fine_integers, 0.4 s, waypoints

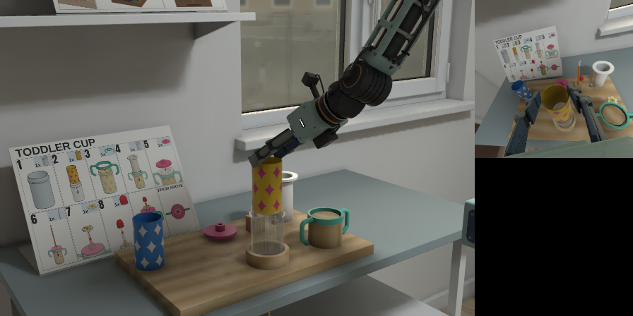R 478 282 1070, 79 14 -60, 18 -98 0, 64. Camera -408 983 1362, 79 -55 -25, -58 -82 -2
47807,28151,107045,-27289,-2472,-13686,6355

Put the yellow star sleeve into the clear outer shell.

47859,28162,101080,-27290,-2476,-13683,6136
